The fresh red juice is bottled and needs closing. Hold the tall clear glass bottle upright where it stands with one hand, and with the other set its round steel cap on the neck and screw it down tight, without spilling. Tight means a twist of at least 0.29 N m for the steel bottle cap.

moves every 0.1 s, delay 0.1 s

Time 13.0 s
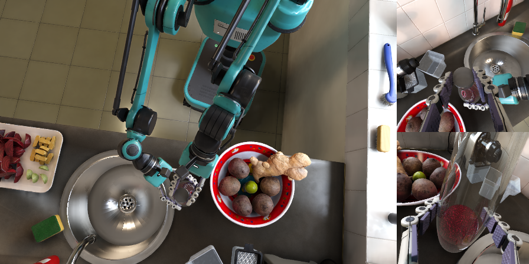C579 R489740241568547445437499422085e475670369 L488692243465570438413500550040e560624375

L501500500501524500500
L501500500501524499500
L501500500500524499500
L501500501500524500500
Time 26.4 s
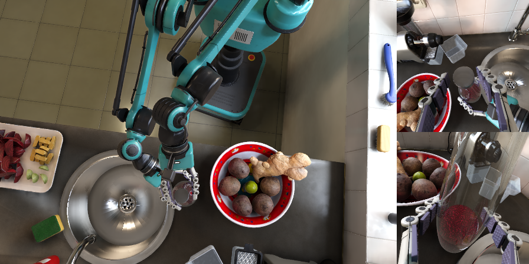C579 R489740241569547445437500422085e475670369 L487693243509571430401500487057e548631372

L499498501500476500500
L499499501500476500500
L500499500500477499500
L501499501500480499500
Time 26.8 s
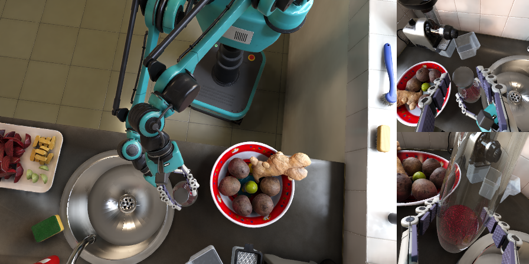C579 R489740241569547445437500422085e475670369 L486693243529571436409500459057e540641367

L501498501500485500500
L501498502499491500500
hold
hold
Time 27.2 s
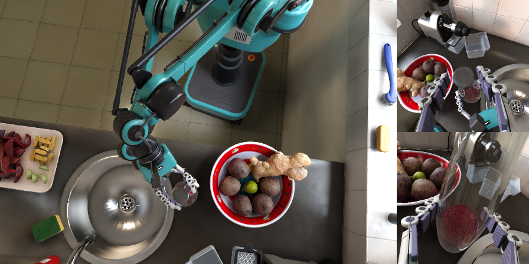C579 R489740241569547445437500422085e475670369 L486693243540571442417500444057e533654361

L502498501500500500460
L501499501500500500460
L501499501500500500460
L501498501500500500460
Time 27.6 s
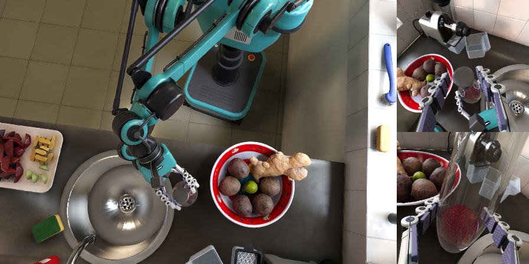C579 R489740241569547445437500422085e475670369 L486693243541570442418500443047e532655360

L502498501500500500460
hold
hold
hold
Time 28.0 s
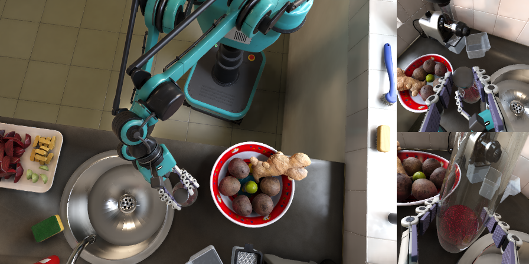C579 R489740241569547445437500422085e475670369 L486693243540570442418500443041e532655360

hold
hold
L502498501500505500500
L502498501500510500500
L502498502500516500500
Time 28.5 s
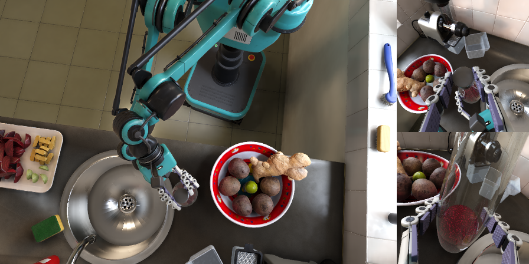C579 R489740241569547445437500422085e475670369 L486693243539570441416500446041e533654361

L503498502500519500500
L503498502500521500500
L503498502500522500500
L502498502500523500500
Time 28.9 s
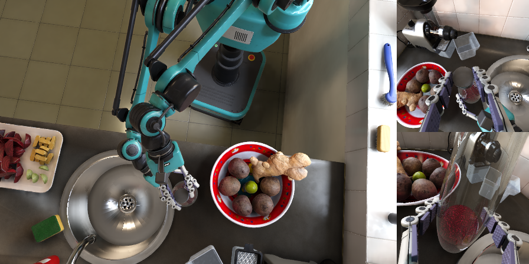C579 R489740241569547445437500422085e475670369 L487693243524570433406500467041e540640367

L502498501500523500500
L502498501500523500500
L502499501500522500500
L502499501500522500500
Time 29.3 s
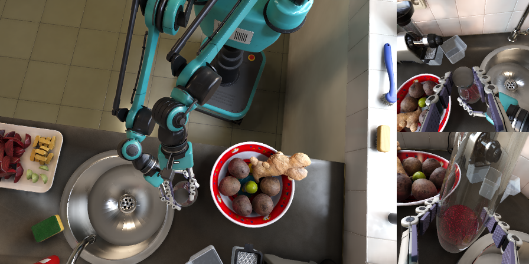C579 R489740241569547445437500422085e475670369 L487693243504570429400500494041e548631372

L502499501500522500500
L502499501501523500500
L502499501500523500500
L502499501500523500500
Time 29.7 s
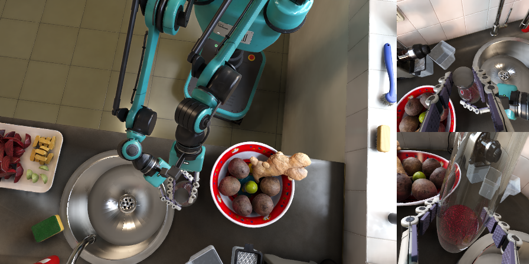C579 R489740241569547445437500422085e475670369 L487693243484570431402500522041e555626375

L502499501500522500500
L502499501501522500500
L502499501501522500500
L502499501500523500500
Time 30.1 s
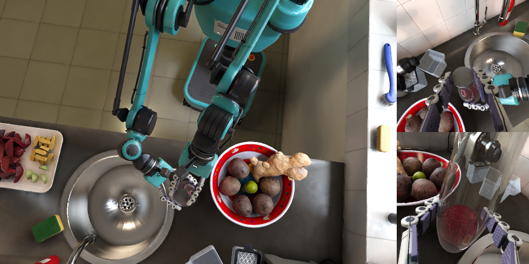C579 R489740241569547445437500422085e475670369 L488693243466570438412500548041e560624375

L501499501500523500500
L501498500500523500500
L501498500500523500500
L501499500501523500500
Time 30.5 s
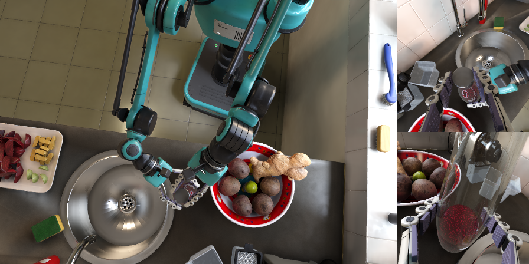C579 R489740241568547445437500422085e475670369 L488693243450570449429500570041e563625372

L501498501500523500500
L501498501500523500500
L501498501500522500500
L501498501500522500500
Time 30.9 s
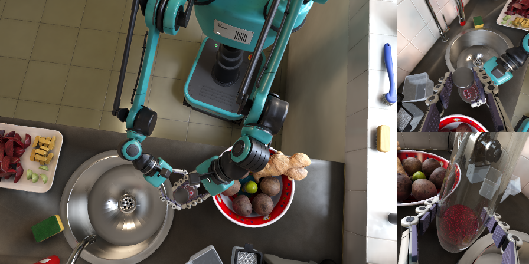C579 R489740241568547445437500422085e475670369 L488693242438570465451500587041e564629365

L501498501500523500500
L501498501500523500500
L501498501500522500500
L500498501500519500500
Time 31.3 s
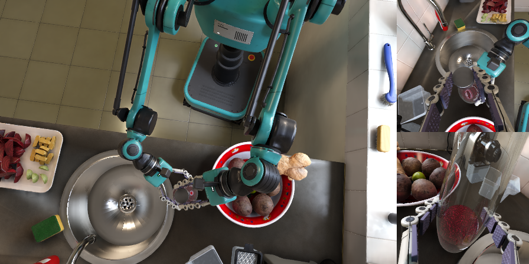C579 R489740241568547444437500423085e475669369 L489693242431570483476500597041e565637357

L500498501500515500500
L500498502500509500500
hold
hold
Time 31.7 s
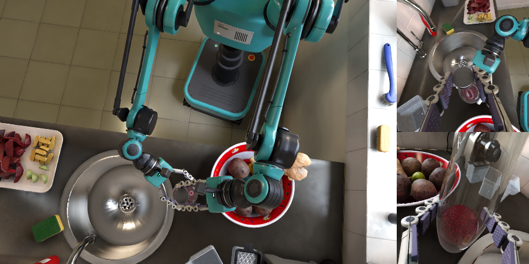C579 R489740240568547444436500423085e475669369 L489693242429570494492500600041e564645350

hold
hold
hold
L499498502
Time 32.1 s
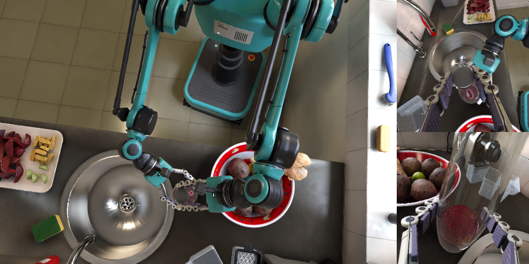C579 R489740241568547444437500423085e475669369 L489693242429570494492500600041e564645350

hold
hold
L499498502500505500500
L500498502500508500500
L500498501501510500500
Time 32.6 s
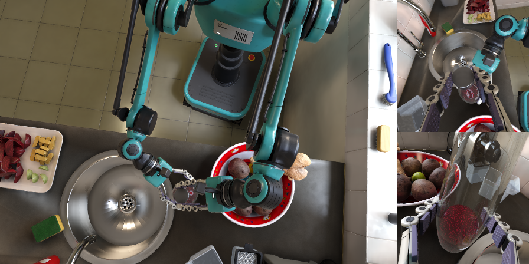C579 R489740241568547444436500423085e475669369 L488693242429571494493501600041e564646349

L500498502500509500500
L500498502500507500500
hold
hold
